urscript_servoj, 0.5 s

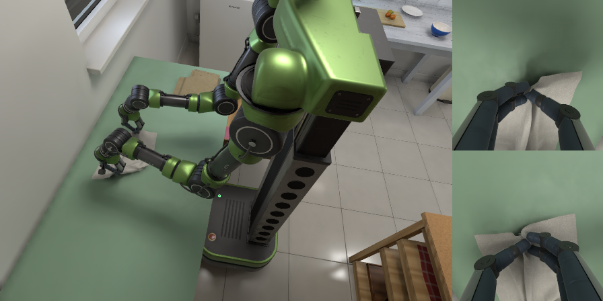R joints -12 12 85 -9 -59 -165, 597 -123 182, -2 0 -100, -100 1 2, 0, tips 0 -6 142, 12 7 144, -12 6 144. L joints -15 13 84 -11 -59 -162, 600 105 182, -2 0 -100, 100 2 -2, 0, tips 0 5 142, 12 -6 144, -12 -7 144. Torso joints 657. Base. Camera 147 617 1190, 1 -58 -82, -98 -15 9
servoj([-0.2151, 0.2106, 1.4861, -0.1637, -1.0381, -2.8758]) # right
rq_move(255) # right
set_thumb([0.000, -0.006, 0.142]) # right
set_index([0.012, 0.007, 0.144]) # right
set_middle([-0.012, 0.006, 0.144]) # right
servoj([-0.2536, 0.2270, 1.4650, -0.1986, -1.0382, -2.8208]) # left
rq_move(255) # left
set_thumb([0.000, 0.005, 0.142]) # left
set_index([0.012, -0.006, 0.144]) # left
set_middle([-0.012, -0.007, 0.144]) # left
set_torso([0.657])
set_base([0.000, 0.000, 0.0000])

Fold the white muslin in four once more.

servoj([-0.2228, 0.1957, 1.6775, -0.1559, -1.2377, -2.8928]) # right
set_thumb([0.000, 0.007, 0.136]) # right
set_index([0.012, -0.004, 0.140]) # right
set_middle([-0.012, -0.004, 0.140]) # right
servoj([-0.2623, 0.1971, 1.6730, -0.1891, -1.2200, -2.8404]) # left
set_thumb([0.000, -0.008, 0.135]) # left
set_index([0.012, 0.003, 0.140]) # left
set_middle([-0.012, 0.004, 0.139]) # left
set_base([0.000, 0.000, 0.0003])
